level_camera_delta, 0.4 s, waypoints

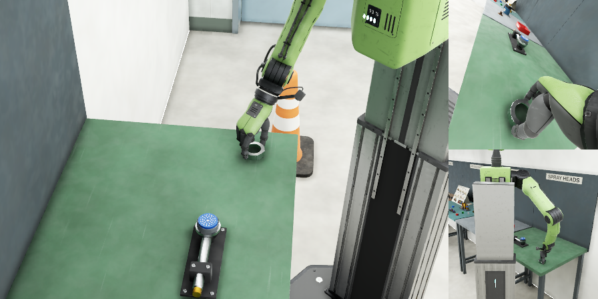R 84 1190 1393, 0 100 0, -68 0 -73, 35, tips 16 12 124, 15 80 125, 6 44 71, -10 40 63. Camera 1207, 0 65 76, 100 0 0

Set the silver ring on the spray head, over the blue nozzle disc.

R500483498500493500485t500516498i501485498m500500495r500500495
